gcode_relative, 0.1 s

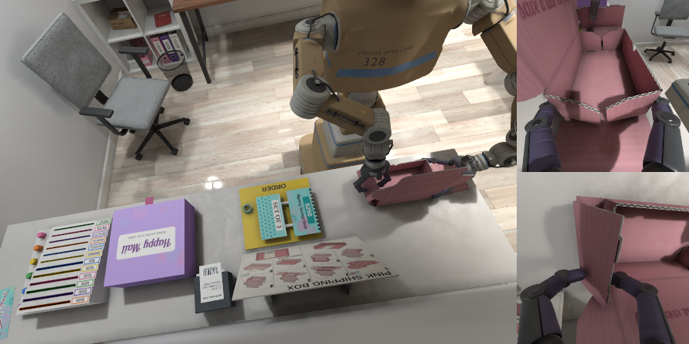R 483 -126 879, 26 17 -95, -3 99 17, 17, tips 0 -32 134, 0 1 129. L 463 94 830, 0 -88 -47, -100 0 0, 126, tips 0 75 145, 0 -73 146. Base. Camera 789 -487 1767, -45 -5 -89, 13 98 -12

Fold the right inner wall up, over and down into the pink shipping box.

T1 G91 G1 X0.0 Y0.0 Z0.0 A0.0 B0.0 C0.0 S17.1
T2 G91 G1 X0.0 Y0.0 Z0.0 A0.0 B0.0 C0.0 S117.6
T2 M100 (thumb) 0.0 3.1 -0.8
T2 M100 (index) 0.0 -3.0 -1.0
